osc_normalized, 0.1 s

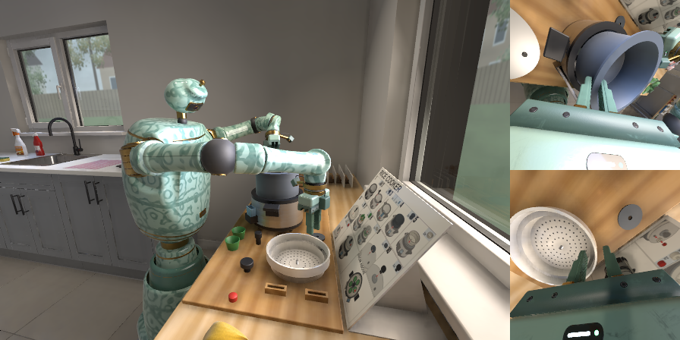R 624 -154 98, 0 0 -100, 50 87 0, 30. L 456 117 237, 13 -51 -85, 23 -82 53, 14. Base. Camera 615 -840 457, -24 94 -24, 97 24 -3

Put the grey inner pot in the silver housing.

[0.000, 0.000, 0.000, 0.000, 0.000, 0.000, 0.46, -0.001, -0.001, -0.006, 0.000, 0.000, 0.000, 1.00, 0.000, 0.000, 0.000]
